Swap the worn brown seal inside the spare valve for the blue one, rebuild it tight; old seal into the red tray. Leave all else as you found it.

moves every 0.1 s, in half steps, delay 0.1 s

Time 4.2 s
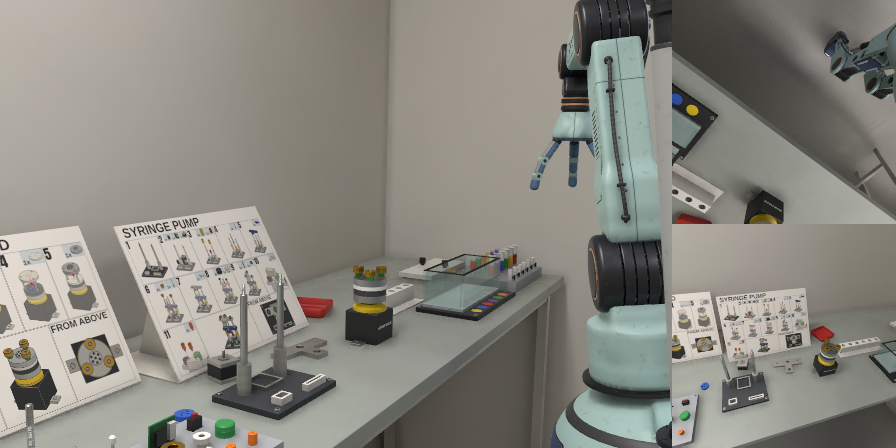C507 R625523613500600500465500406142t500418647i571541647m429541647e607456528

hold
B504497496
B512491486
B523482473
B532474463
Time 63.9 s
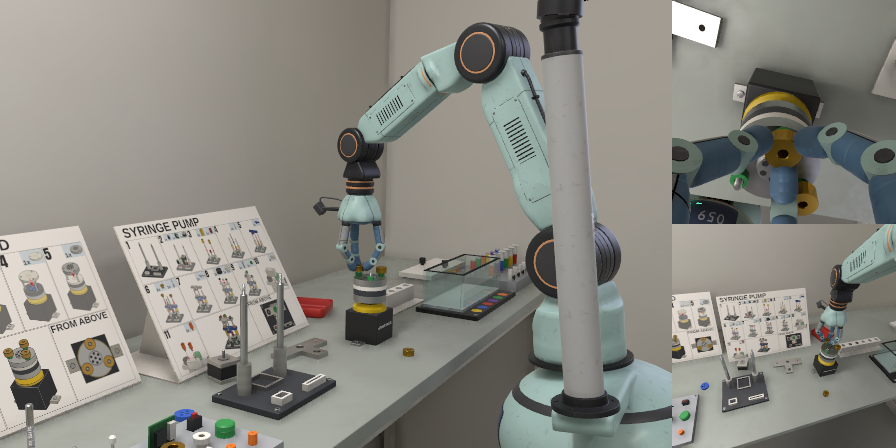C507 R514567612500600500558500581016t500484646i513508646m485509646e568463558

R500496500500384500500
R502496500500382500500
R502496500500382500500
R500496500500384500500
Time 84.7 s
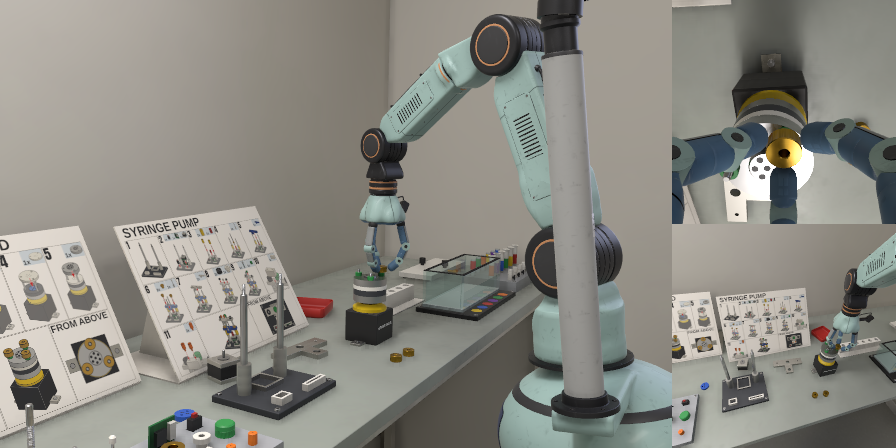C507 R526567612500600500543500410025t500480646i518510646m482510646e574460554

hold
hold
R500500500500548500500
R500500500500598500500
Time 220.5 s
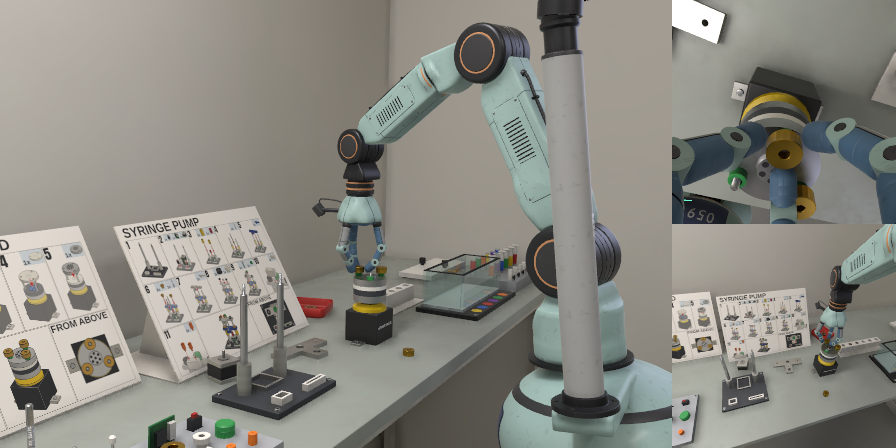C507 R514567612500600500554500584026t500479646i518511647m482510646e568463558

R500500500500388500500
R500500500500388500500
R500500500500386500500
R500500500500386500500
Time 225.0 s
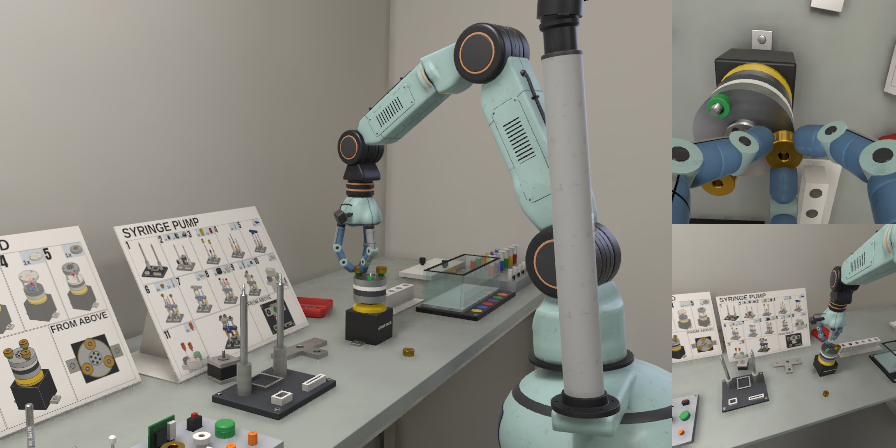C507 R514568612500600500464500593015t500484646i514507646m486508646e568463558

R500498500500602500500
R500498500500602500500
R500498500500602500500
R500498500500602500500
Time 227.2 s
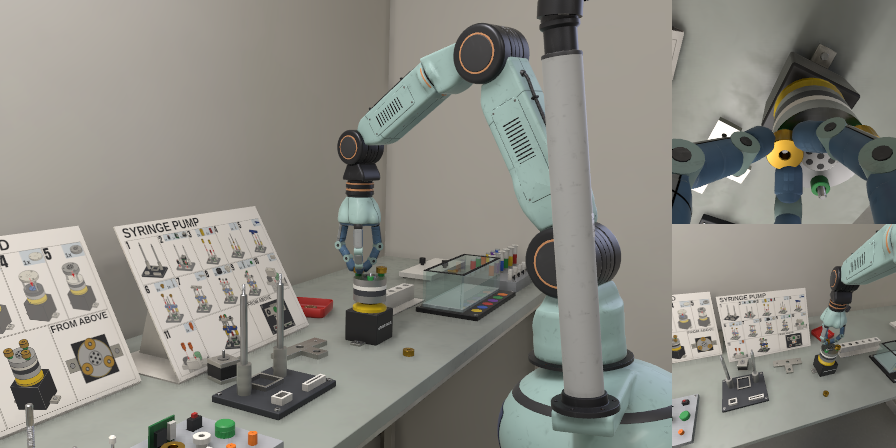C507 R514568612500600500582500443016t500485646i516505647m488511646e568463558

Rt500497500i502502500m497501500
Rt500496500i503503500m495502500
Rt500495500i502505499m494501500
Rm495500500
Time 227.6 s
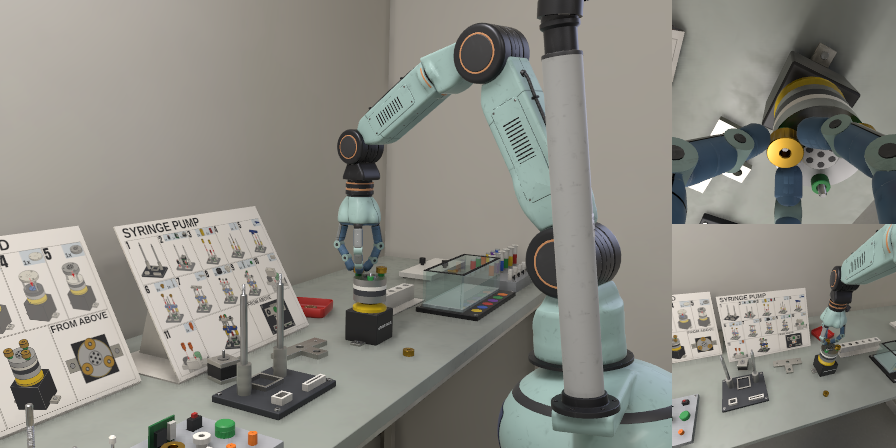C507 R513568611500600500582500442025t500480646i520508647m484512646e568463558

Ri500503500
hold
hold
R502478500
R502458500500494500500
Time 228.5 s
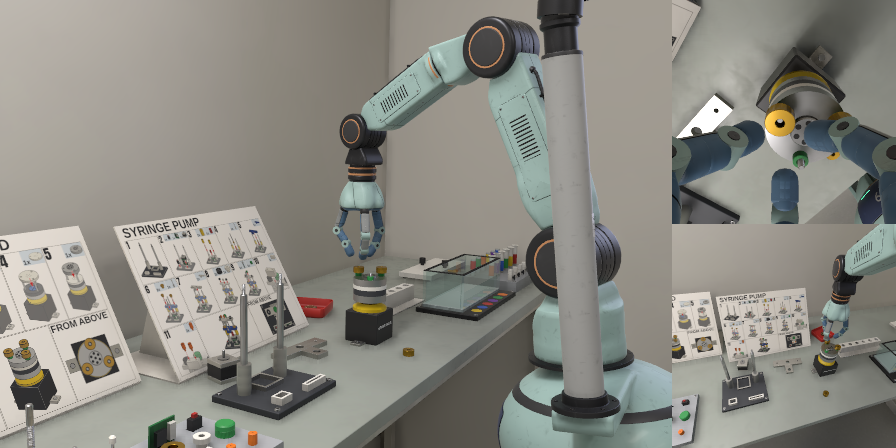C507 R515558609500600500598500479030t500477646i520512647m480512646e574459553

R534500456500400500500
R536502456500400498500
R536502456500400498500
R536504456500400498500
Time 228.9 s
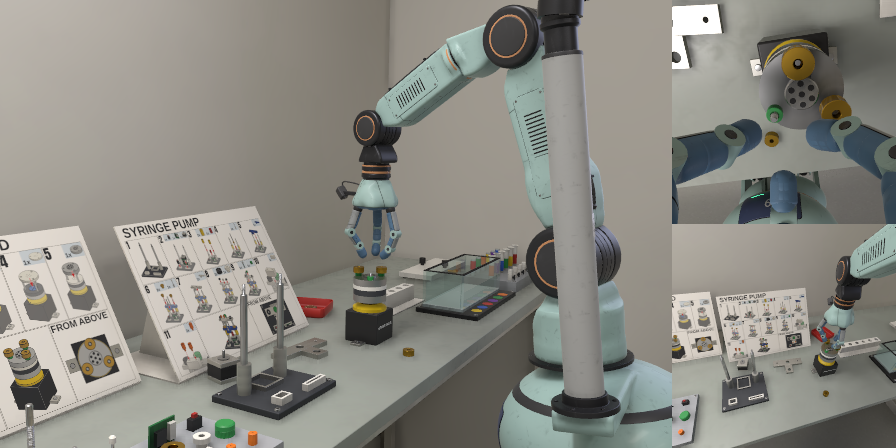C507 R523558600500600500586500552032t500476646i521512647m479512646e581456545

R536504456500400500500
R534506456500400500500
R533510461500398498500
R529514466500400498500
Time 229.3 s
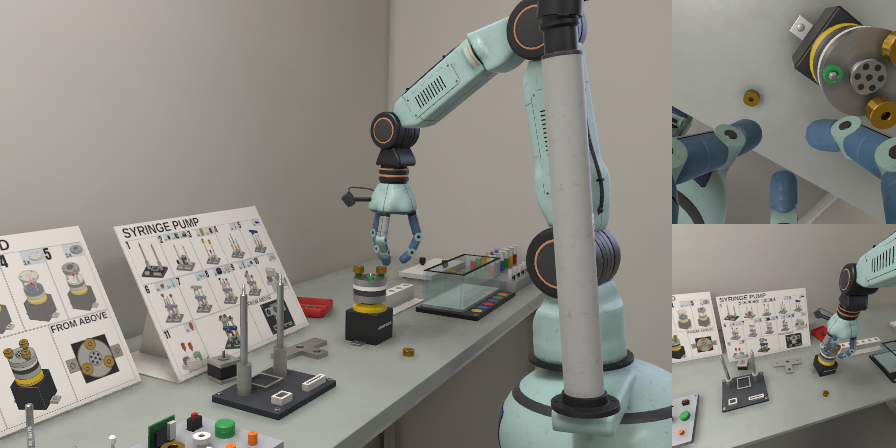C507 R531559590499600501526499596032t500476646i521512647m479512646e589454538

R524520471498402499500
R520526474498400499500
R517534479500400498500
R513540484500400500500
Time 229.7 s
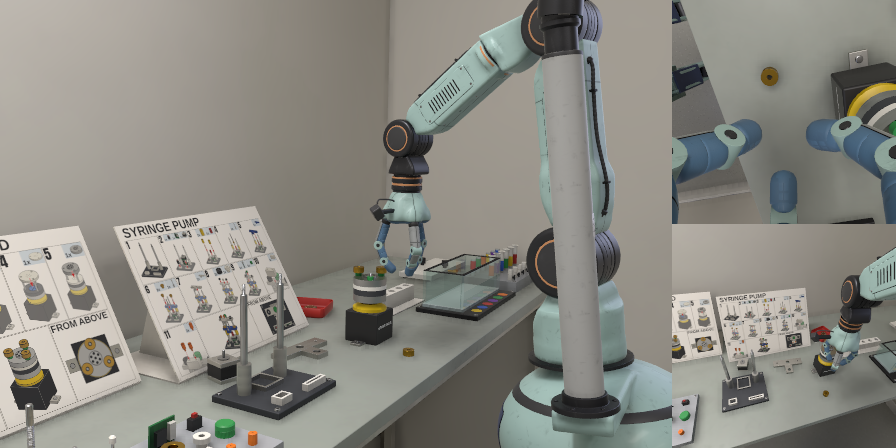C507 R536564584500600500453500588032t500476646i521512647m479512646e591454536

R508544490500400500500
R504550493500400500500
R501554498500400500500
R500556500500400500500
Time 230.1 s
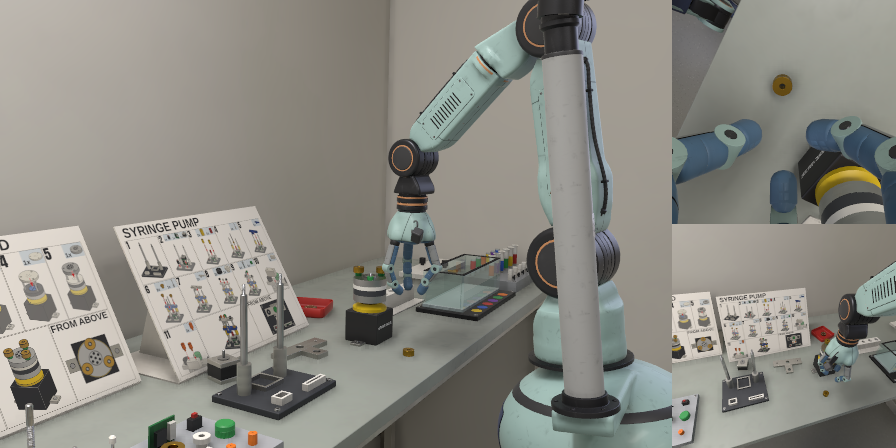C507 R538575582500600500405500532032t500476646i521512647m479512646e586454540

R500556500500400500500
R500556500500404500500
R500554500502430500500
R500546500502460500500
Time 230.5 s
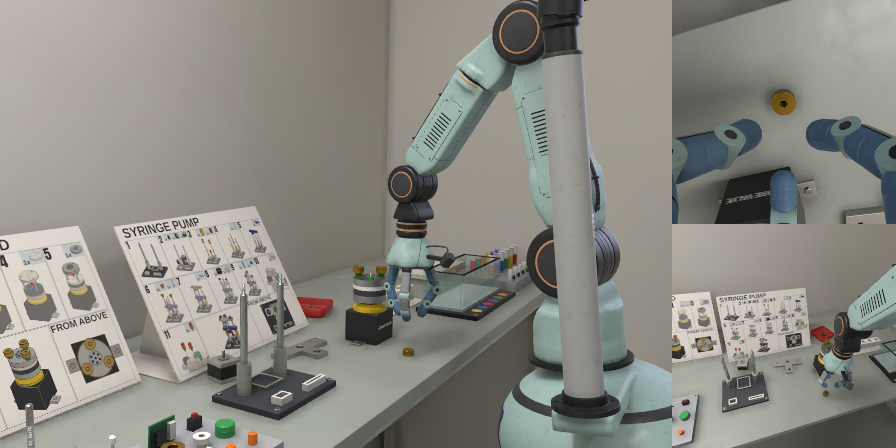C507 R538587582500600499407500462032t500476646i521512647m479512646e578457547

R500526498
R502508500500496500500
R502500500
hold
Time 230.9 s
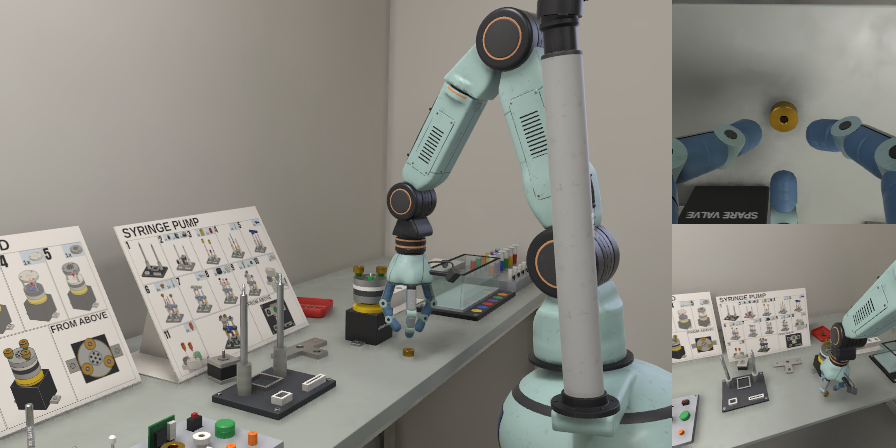C507 R538592582500600500413500451032t500476646i521512647m479512646e576458549

R500502500
R500516500
R500530500500500502500
R500534498
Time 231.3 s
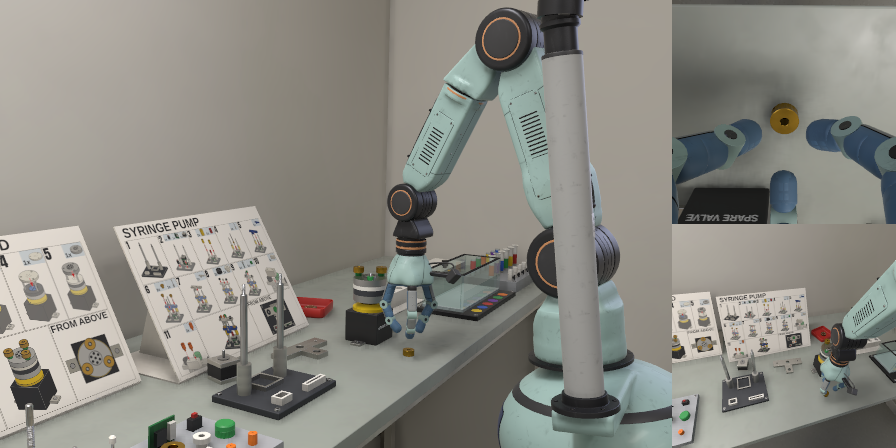C507 R538595582500600500413500451032t500476646i521512647m479512646e573459551

R500532500
R500530500
R500526500
R500514500
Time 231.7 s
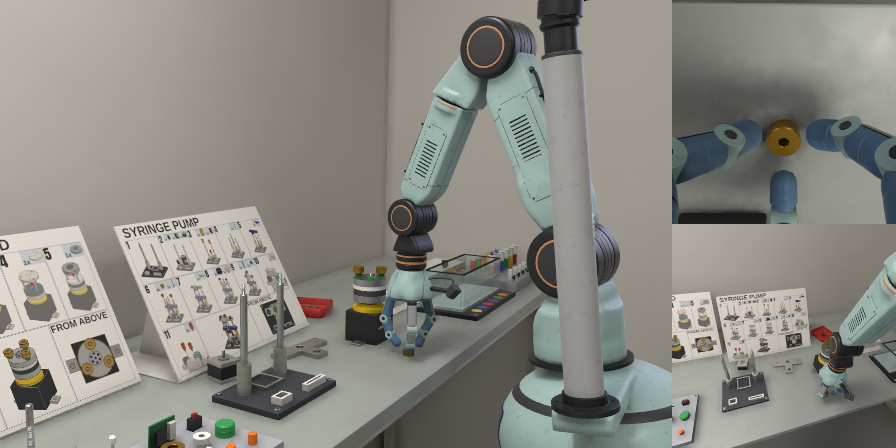C507 R538601582500600500413500451032t500476646i521512647m479512646e568462555

hold
hold
R500500500t500504500i496497500m503498500
hold
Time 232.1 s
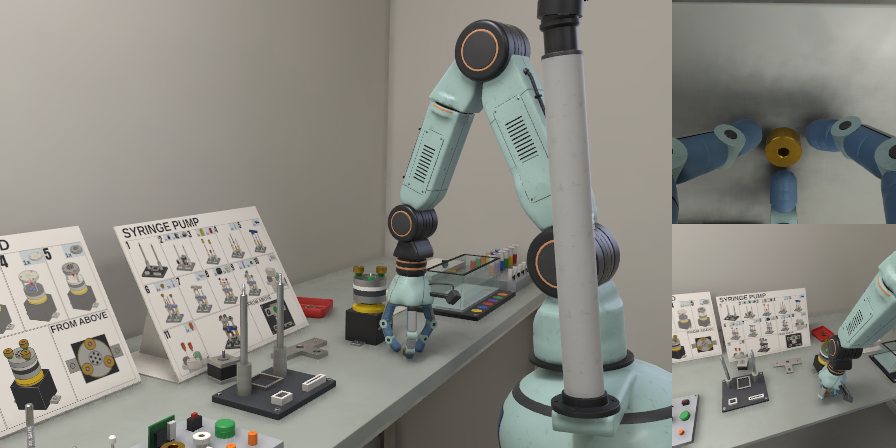C507 R538603582500600500413500451032t500476646i521512647m479512646e568462555

Rt500504500i496497500m503498500
Rt500504501i495497500m504498501
Rt500504500i495497500
Rt500505500i495497500m504498500
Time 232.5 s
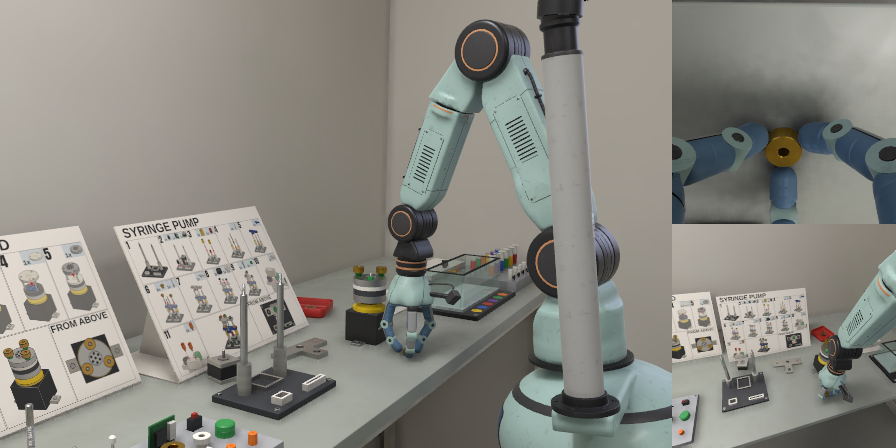C507 R538603582500600500413500451021t500481647i515509647m483510647e568462555

Rt500501500i500500499m505497500
Rt500503498i495497497m504498498
Rt500508496i489494494m510495495
Rt500510495i487492493m511494493
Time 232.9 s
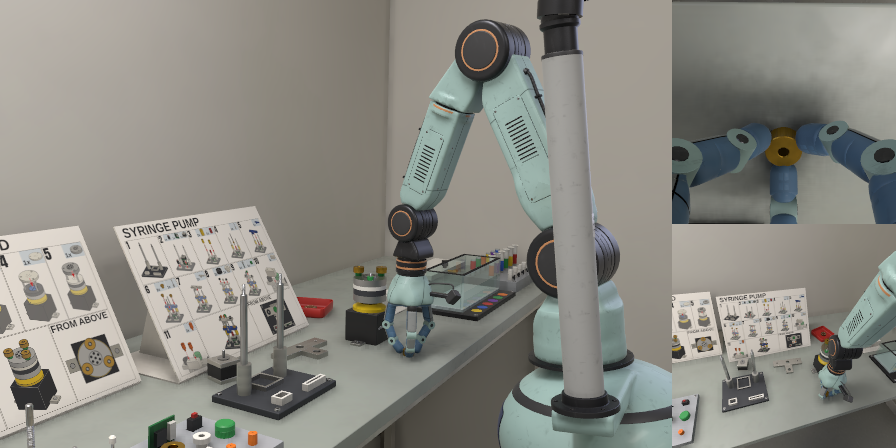C507 R538603582500600500413500451018t500483647i514508647m485508647e568462555

Rt500509496i488493494
hold
Rm510495495
hold
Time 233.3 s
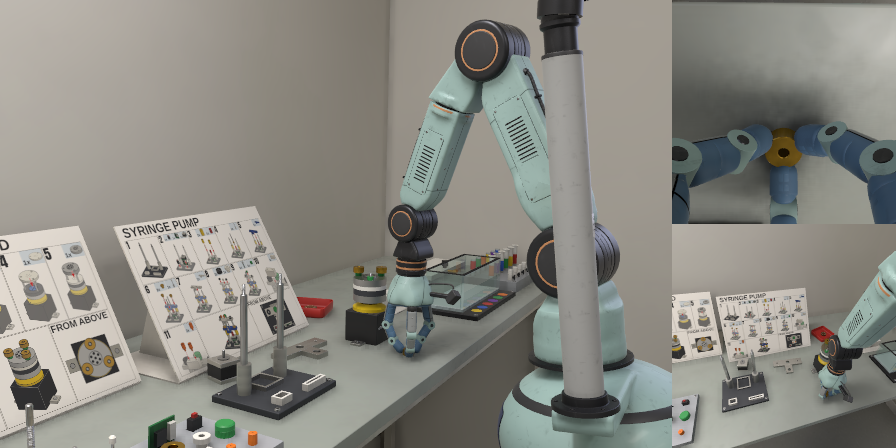C507 R538603582500600500413500451017t500483646i514508647m486508646e568462555

hold
R500478500
R500456500
R502448500
R502452500
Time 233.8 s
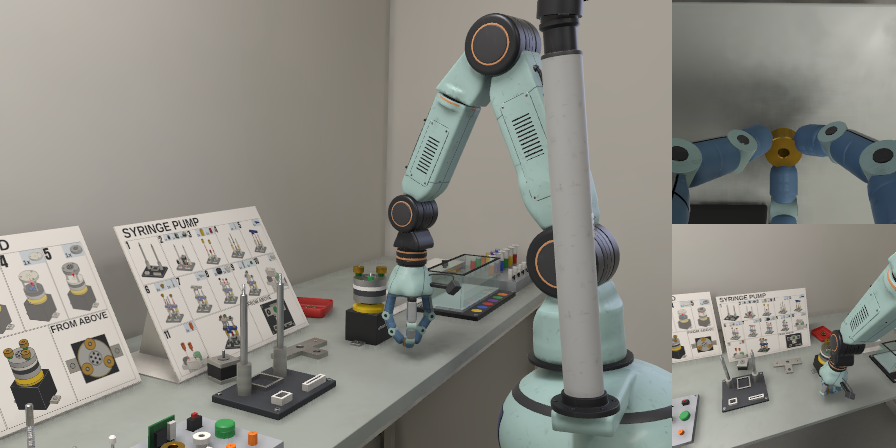C507 R538595582499600500413500451017t500483646i514508647m486508646e574459550

R500470500
Ri488492494
hold
R500500500
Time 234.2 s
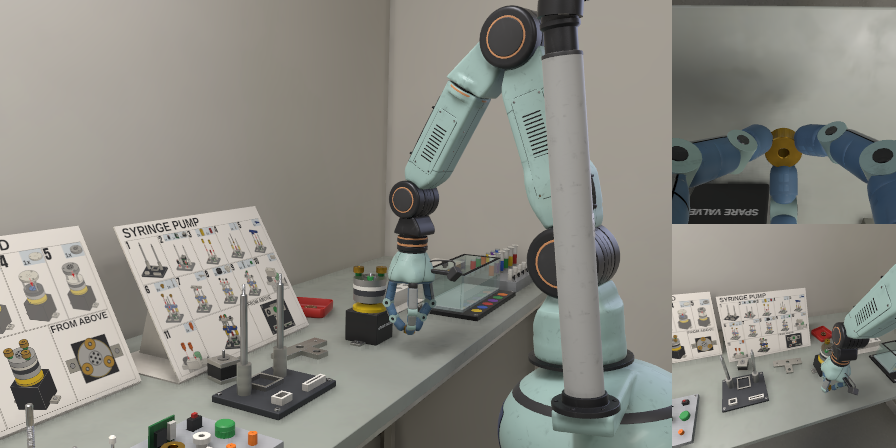C507 R538591582499600500413500451017t500483646i514508647m486508646e577458548

R500496500
R500480500
R500460500500494498500
R500436500500466498500
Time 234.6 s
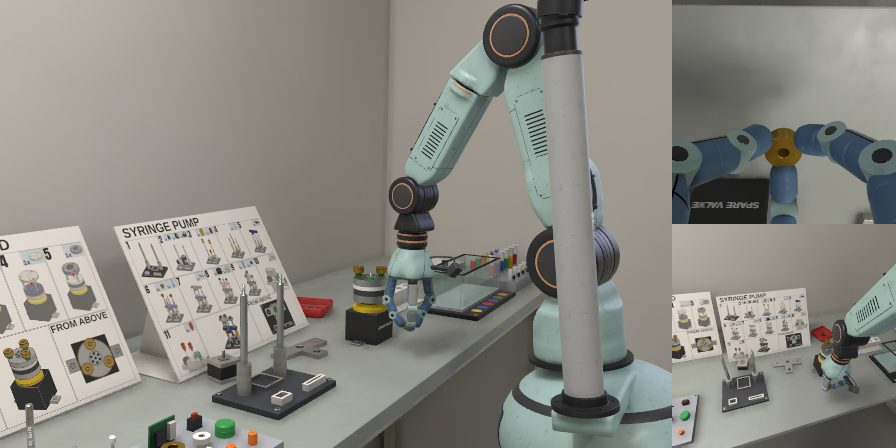C507 R538587582500600500414500450017t500483646i514508647m486508646e580456545

R498418500500434500500t500510496
R497410503500418500500t500511495i486491492m512494494
R492414508500412498500t500512495i485490491m513493493
R479428522500408498500t500512494i484490490m514492492
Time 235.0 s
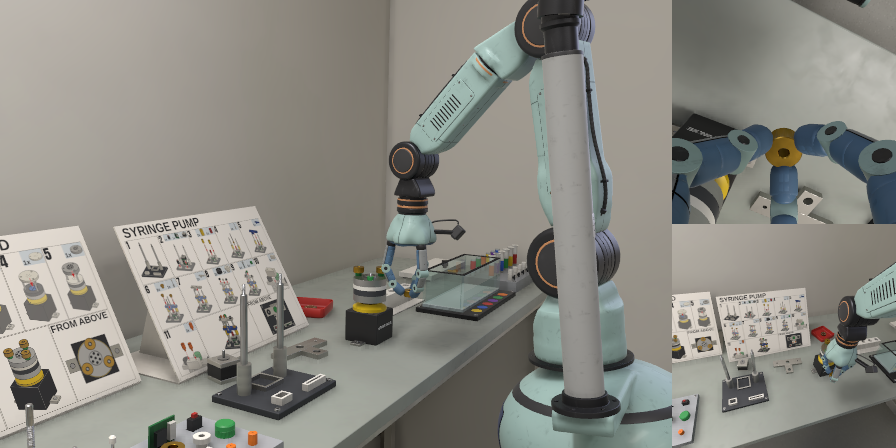C507 R537568582500600500455500411017t500483646i514508647m486508646e591454536

R466446537500408498500
R451468551500408498500m514492493
R441486562500412500500
R439500563500416500500
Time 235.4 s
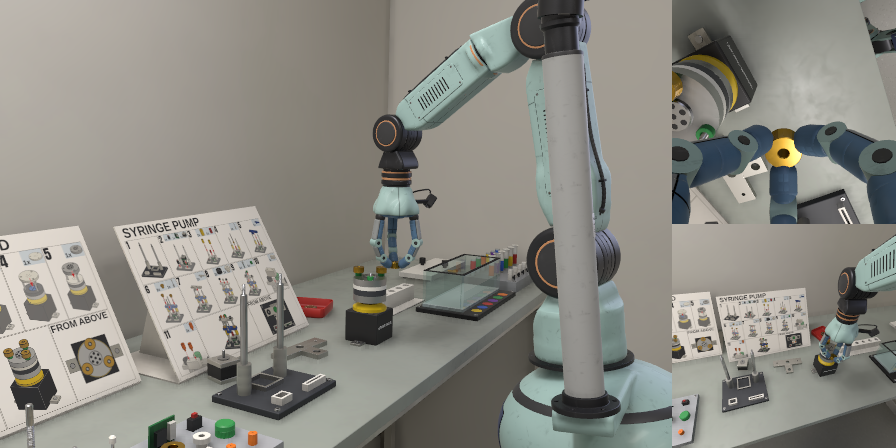C507 R527560593500600500522500402016t500484646i514508647m485508646e584455542

R446508557500422500500
R466520535500444502500
R487528514500468502500
R499520502
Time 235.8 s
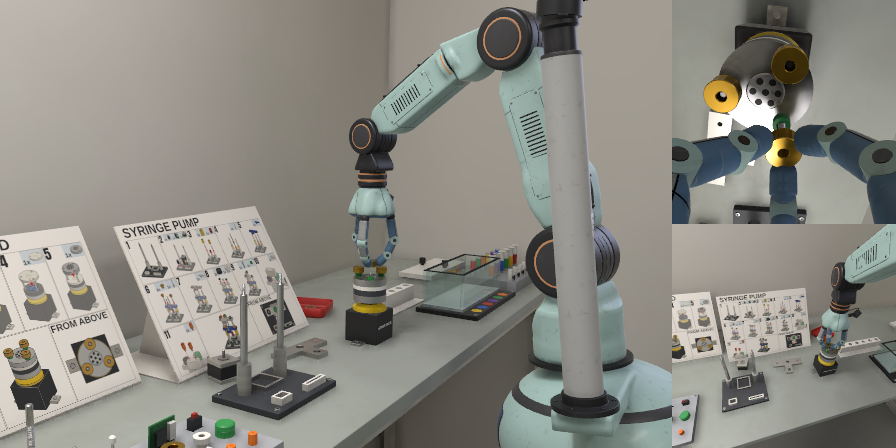C507 R519564601501600499561499421016t500484646i514508647m485508646e575458550

Rt500510496i487491493m512494494
Rt500508496i489492494m510495495
hold
hold
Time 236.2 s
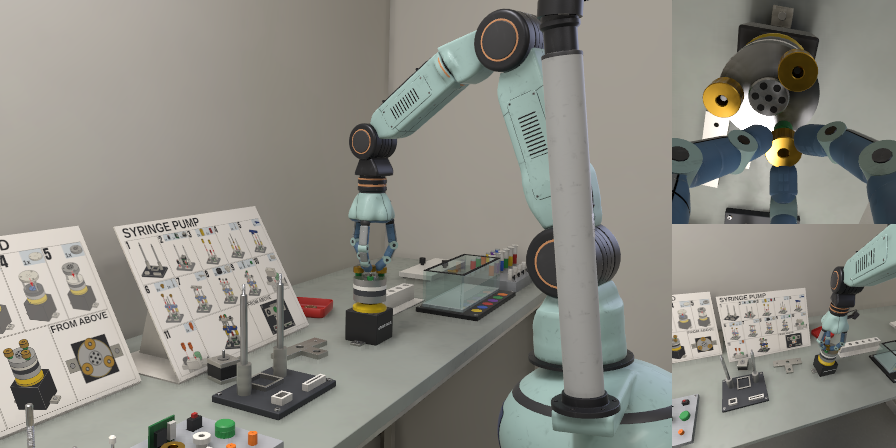C507 R520565601500600500562500421017t500483646i514508647m485508646e575458550

R500504500
R500508500
R502508500502498500500
R500508500
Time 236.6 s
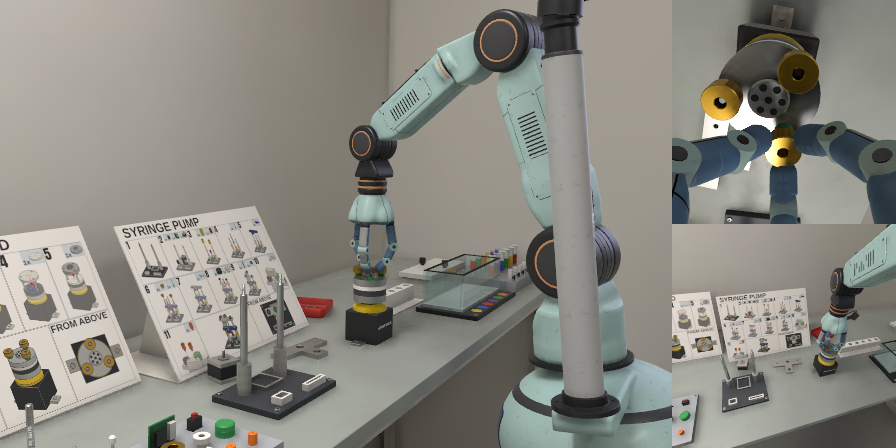C507 R520566601500600500562500422017t500483646i514508647m485508646e575458550

R500508500
R500508500
R500500500t501509496i488492493
Rt501510496i487491493m511494495
Rt501510496
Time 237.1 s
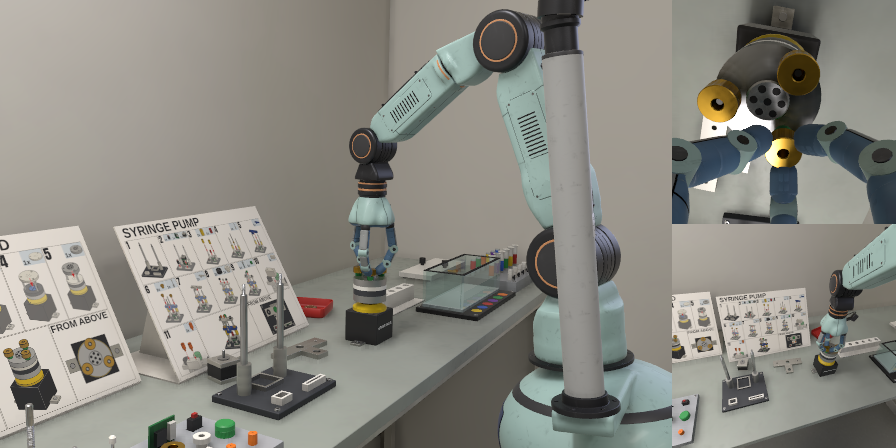C507 R520567601500600501562500422017t500483646i514508647m486508646e575459550

Rt501510496
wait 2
R500500500500548502500t501509496i488492493m509495495
R500500500500596502500
R500502502498612500500t501509496i487492493m510495495
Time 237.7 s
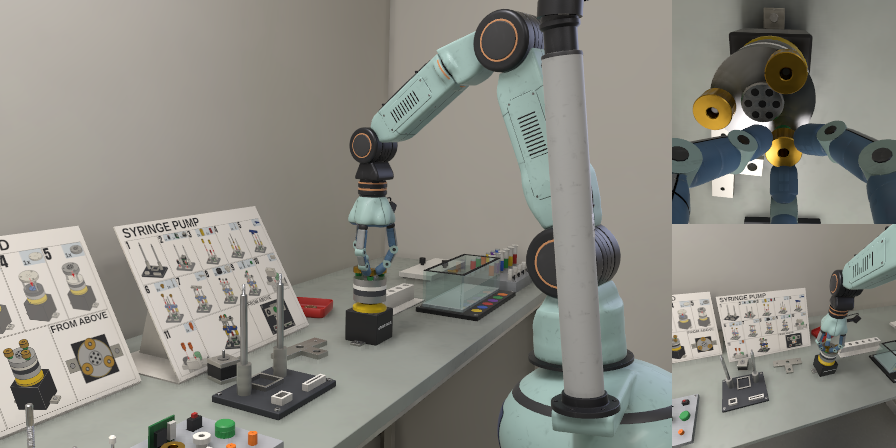C507 R520567601500600501531501405017t500483646i514507647m485508646e575458550

R500502502498610500500t501511495i486491492m512494494
R500500500500610500500t501512495i485490491m513493493
R500500500500612500500t501512494i484490490m514492492
R500502500500612500500t501512494
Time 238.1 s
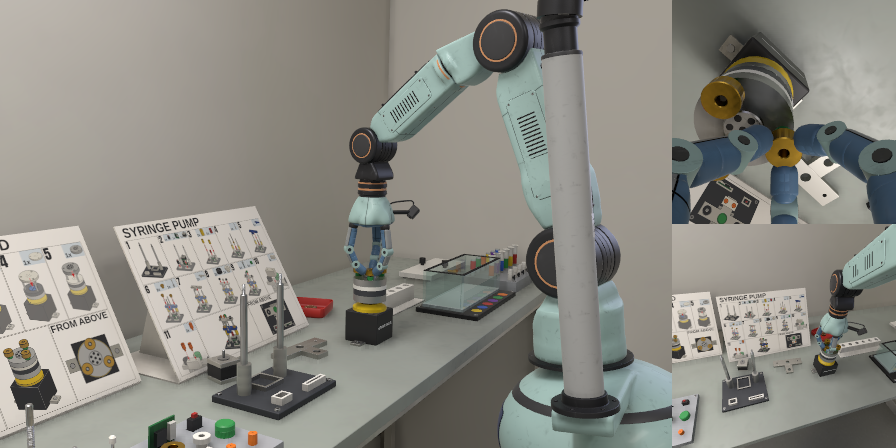C507 R520567601500600500450500413017t500484646i514508647m486508646e575459551

R500502500500612502500i484490491
R500500500500612502500
R500500500500614500500
R500502500498614500500
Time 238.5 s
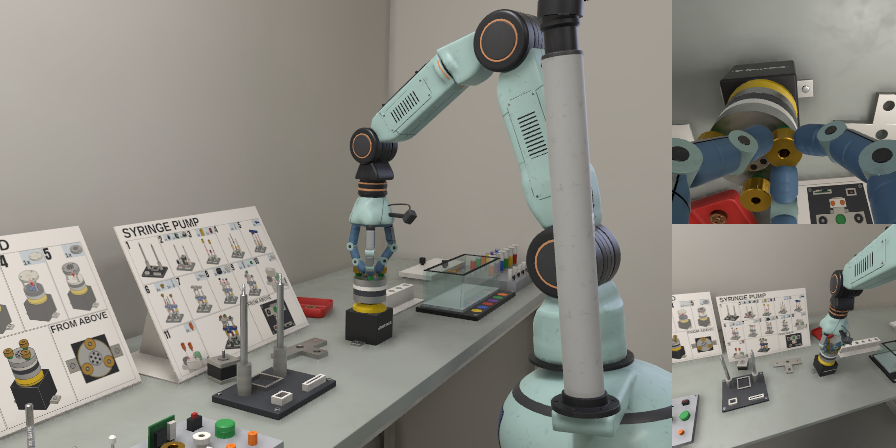C507 R520567601500600501402500480016t500484646i514508647m486508646e575459551

R500502500499614502500
R500500500500612502500
R500500500500612500500
R500502500500612500500
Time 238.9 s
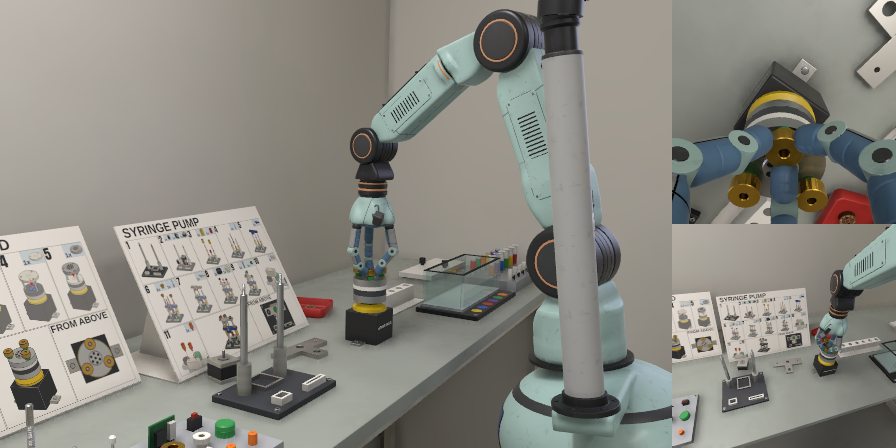C507 R520567601500600500420500561016t500484646i514508647m486508646e575459551

R500502500500614500500
R500500500500614502500
R500502500500612502500
R500502500500612500500
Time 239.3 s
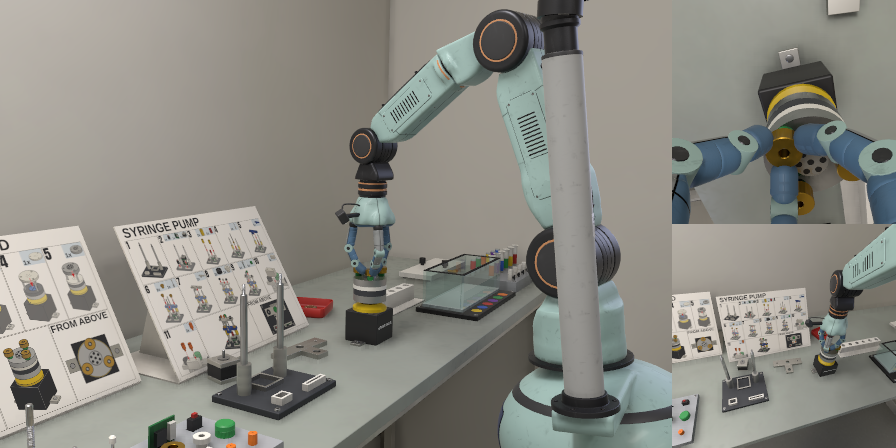C507 R520567601500600501493499600016t500484646i514507647m486508646e575459550

R500502500498612500500
R500502500500612502500t501512494m513492493
R500502500500612502500
R500502500500614500500
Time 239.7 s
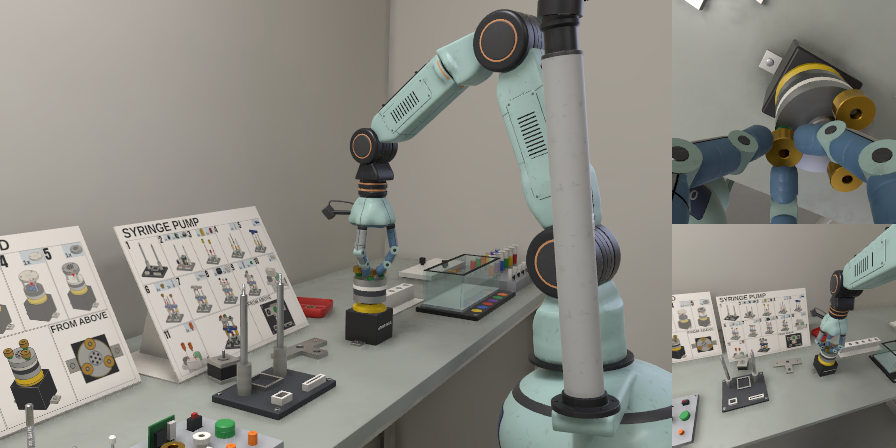C507 R520567601500600501570500571016t500484646i514507647m486508646e575459550

R500502500498614500500t501512494i483491490
R500502500500612500500t501512494
R500502500500612500500t501512495
R500502500500612500500
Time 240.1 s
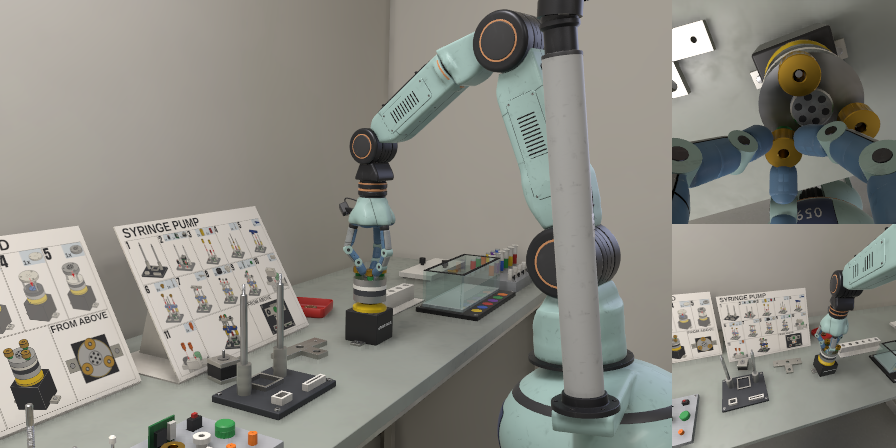C507 R520567601500600500600500494016t500484646i514508646m486508646e575459551

R500502500500606500500t501509496i487493493m510494495
R500502500500568500500t500503498i496497498m503498498
R500502500500528500500t500499500i501501500m499501500
Rt500497500i503502500m497502500
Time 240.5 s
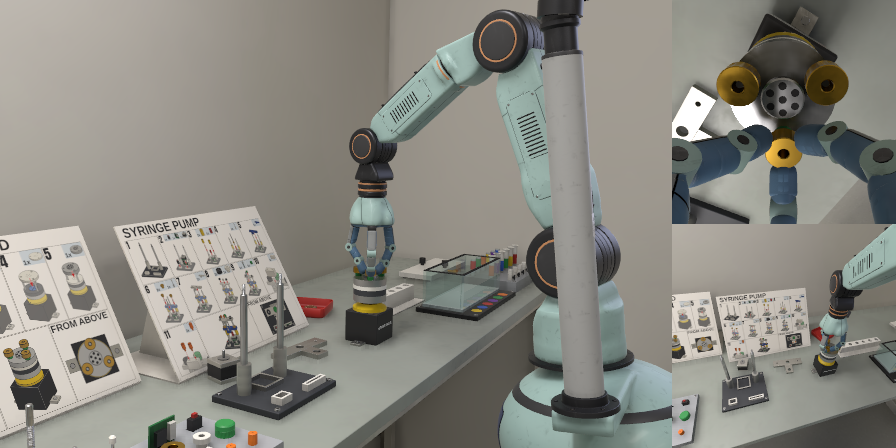C507 R520567601500600500583500445019t500482646i515508647m485509646e575459551

Rt500497500
hold
Ri502501500
R500500500500492500500
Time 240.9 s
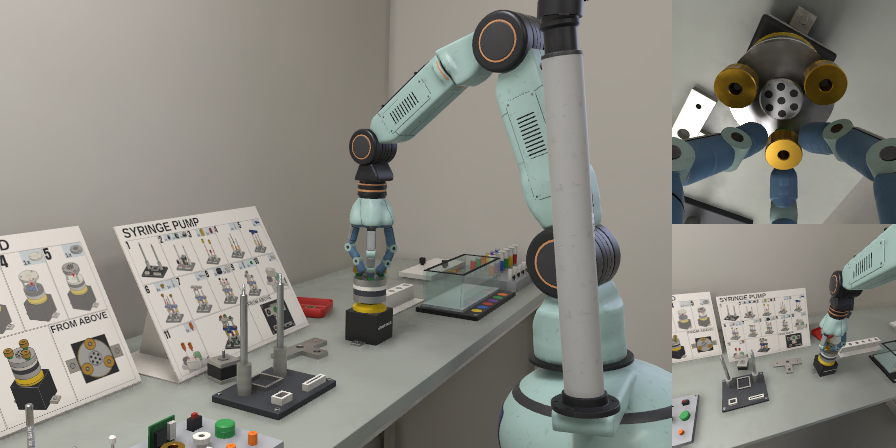C507 R520567601500600500583500445024t500480646i517510647m482510646e575459551

R500500500500452500500
R500500500500410500500
R500498500500392500500
R500498500500390500500t500499500m499501500
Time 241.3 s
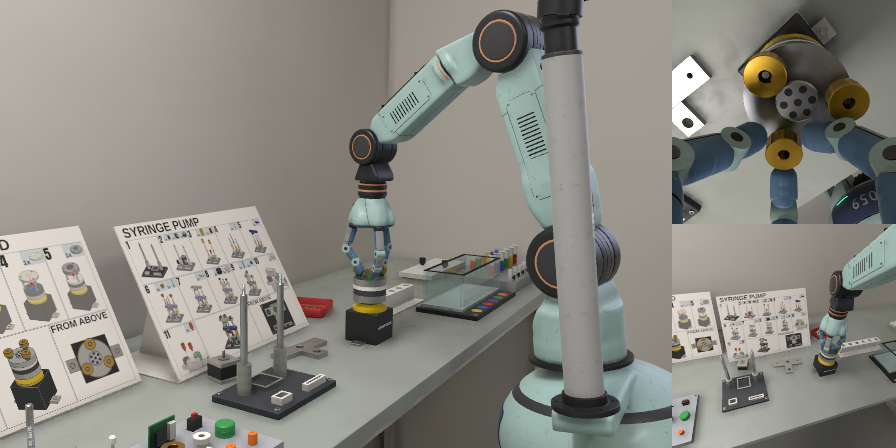C507 R520567601500600500600500498025t500479646i518510647m482510646e575459551

R500500500500388500500
R500502500500388500500
R500500500500390500500
R500500500500388500500
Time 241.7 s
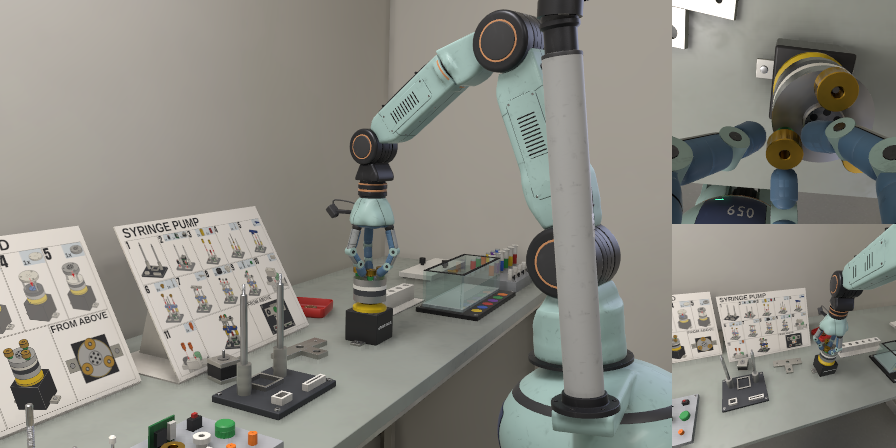C507 R520567601500600500568500573026t500479646i518510647m481511646e575459551

R500500500500386500500
R500500500500388498500
R500500500501388498500
R500500500500388500500
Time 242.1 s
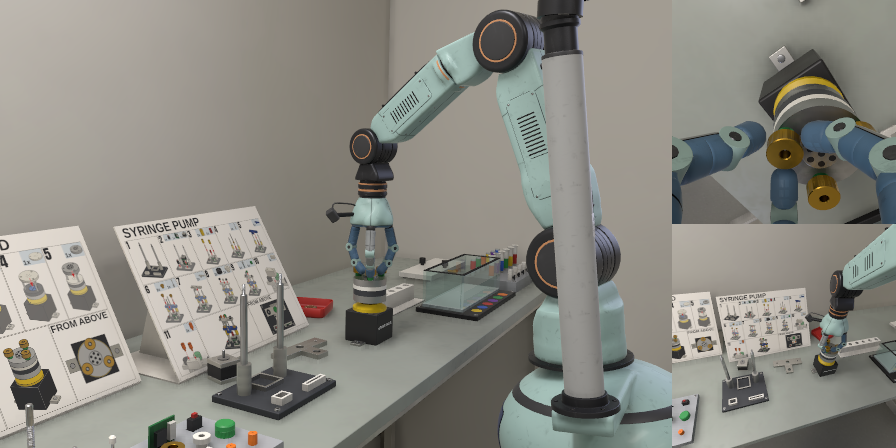C507 R520567601500600500490500599027t500479646i518510647m481511646e575459551

R500500500500388500500
R500500502500388500500
R500500500500388500500
R500500500500386498500
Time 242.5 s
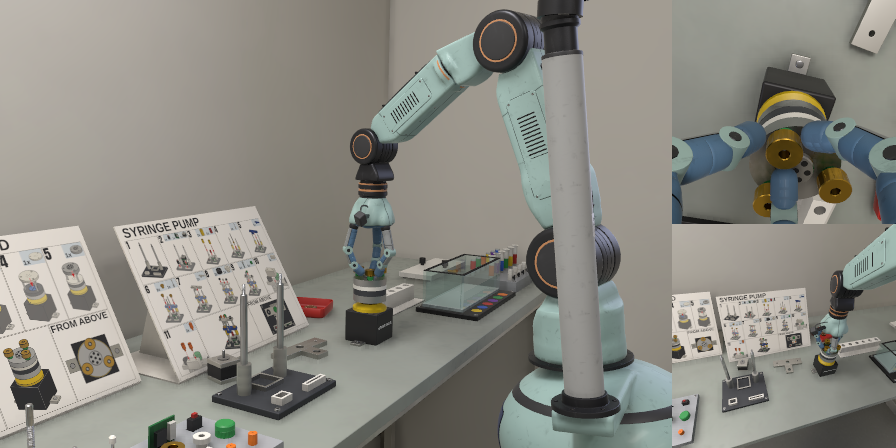C507 R520567601499600500418500558027t500479646i518510647m481511646e575459551

R500500500501388498500
R498500500500388500500
R500500500500386500500
R500500500500388500500
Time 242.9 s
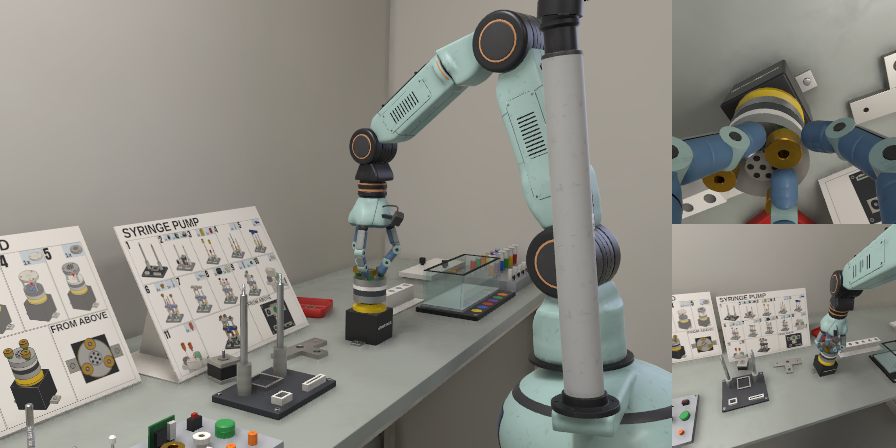C507 R520567601500600500403500477027t500479646i518510647m481511646e575459551

R500500500502388500500
R500500500502388500500
R500500500500388498500
R500500500500388498500
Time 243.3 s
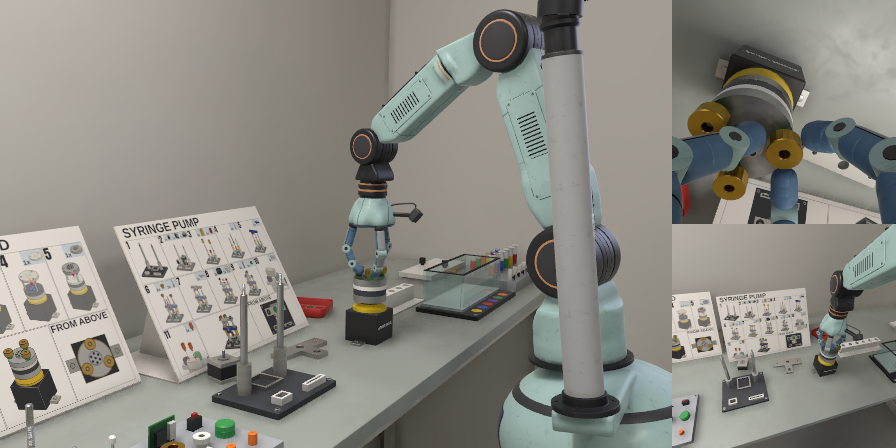C507 R520567601500600500453500412027t500479646i518510647m481511646e575459551

R500500500500388500500
R500500500500386500500
R500500500502388500500
R500500500502396500500t500504500i496498500m503498500
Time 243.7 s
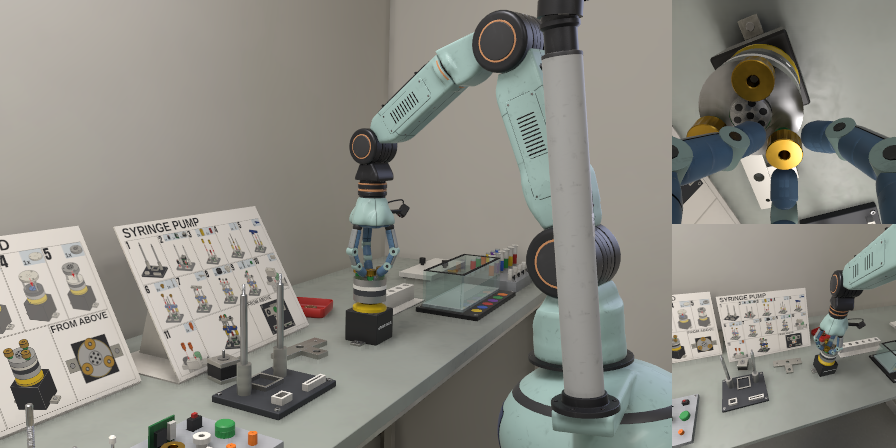C507 R519567601500600500536500407027t500479646i518510647m481511646e575459551

R500500500500434500500
R500500500500474500500t500504500i495498500m503498500
Rt500504500i500500499m504498500
Rt500500501i500500499m504498500
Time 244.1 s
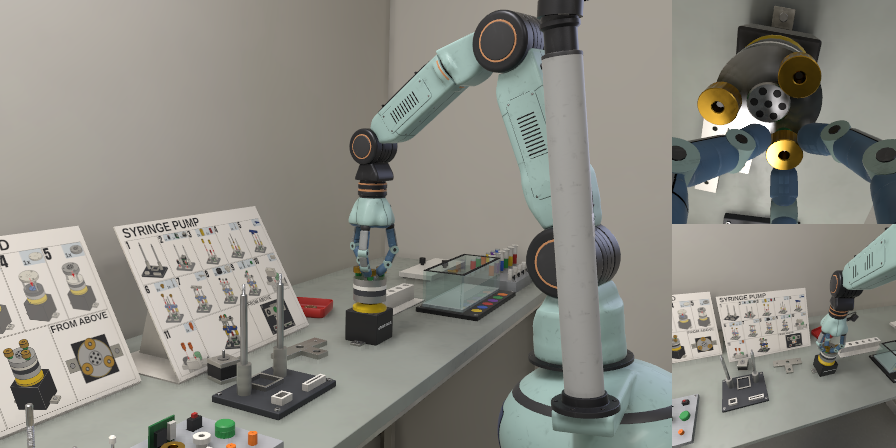C507 R520567601500600501562501422020t500483647i516509647m484509647e575459551

R500500500500500500500t500502499i496497498m502499499
Rt500505497i490494496m506496496
R500500500500508500500t500508496i488493495m509495495
R500500500500548500500t500508496m510494495
R500500500500590500500i489494495
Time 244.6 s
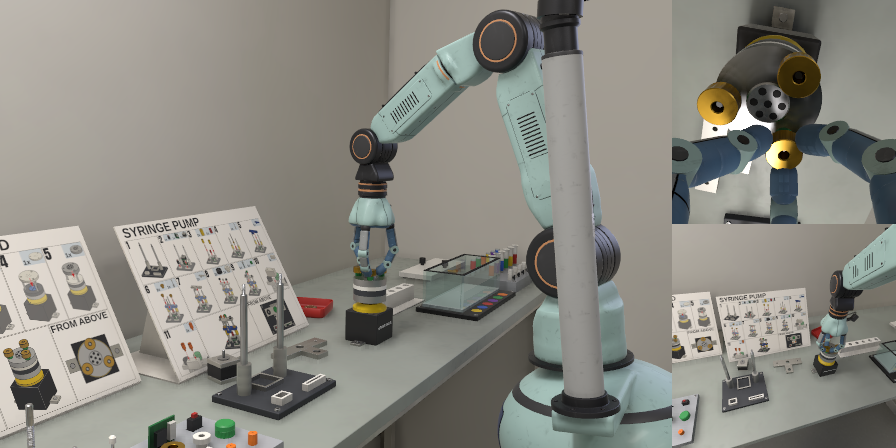C507 R520567601500600501557501418017t500484646i515508646m485509646e575459551

R500500500500608500500t500508496i488494494
R500500500500612502500t500509496i486494494m511493494
R500500500500612502500t500510495i485493492m513492492
R500500500498612500500t500511495i484493492
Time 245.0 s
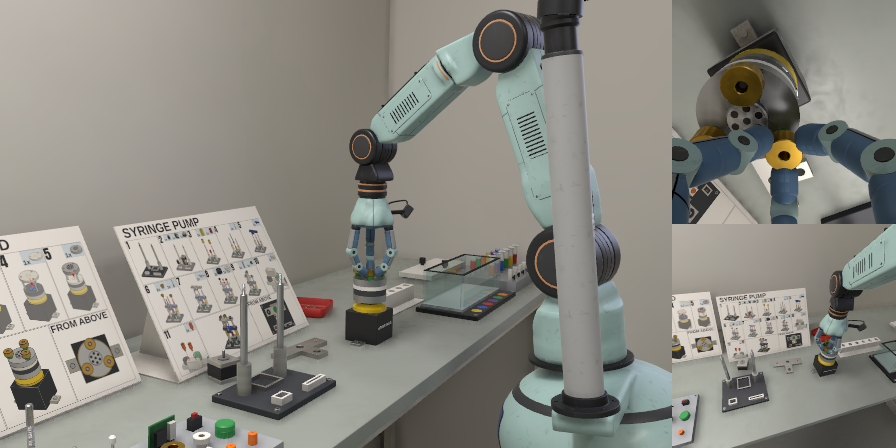C507 R520567601500600501479501402017t500484646i514508646m485509646e575459551

R498500500498612500500m514492492
R498500500500614500500i485493492
R498500500500612502500
R498500500500610502500
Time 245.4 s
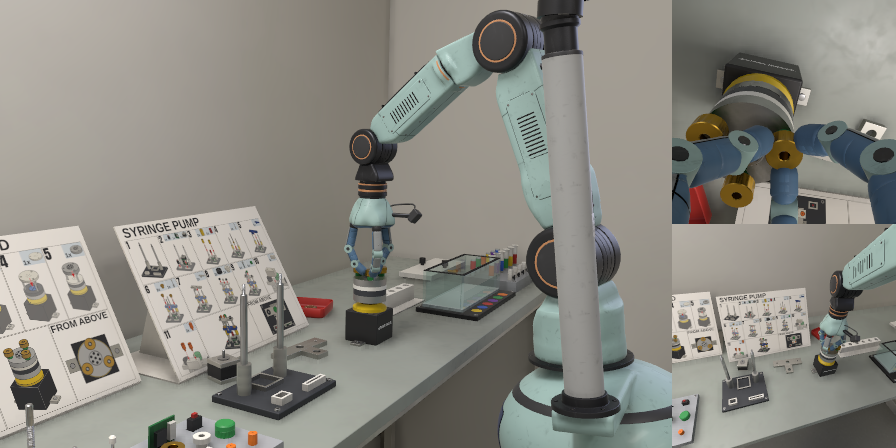C507 R520567601500600500413500451016t500484646i514508646m486508646e575459551

R500500500500612500500
R500500500500612500500
R500500502500614502500
R500500502500612502500
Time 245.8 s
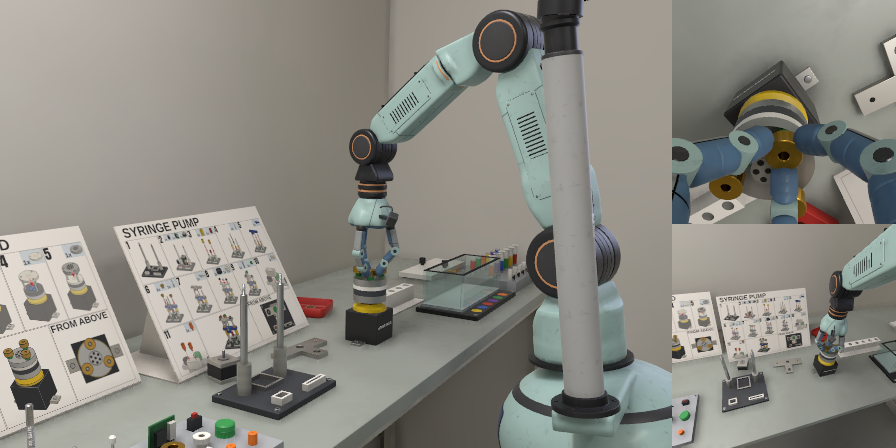C507 R520567601500600501405500533016t500484646i514507646m486508646e575459551

R500500502498612500500
R500500502498614500500
R500500500500614500500i484494492m513491492
R500500500500612502500
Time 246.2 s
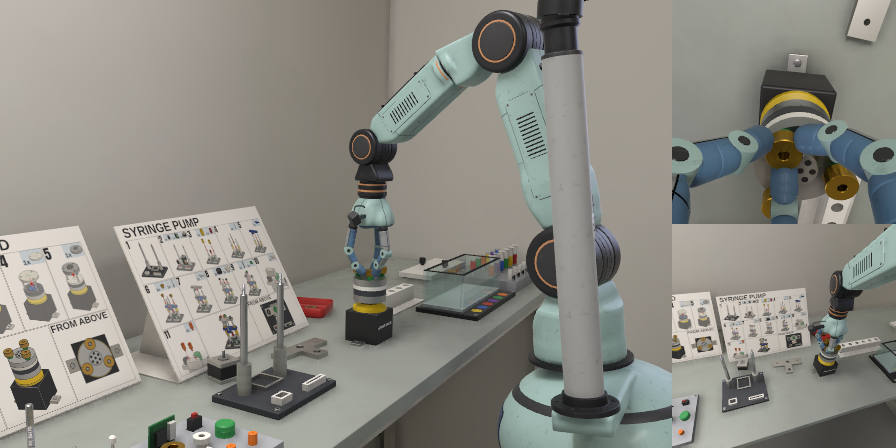C507 R519567601500600500462500592016t500484646i514507646m486508646e574459551

R500500502500614502500
R502500501500614500500
R502500500500612500500
R502500500500612500500
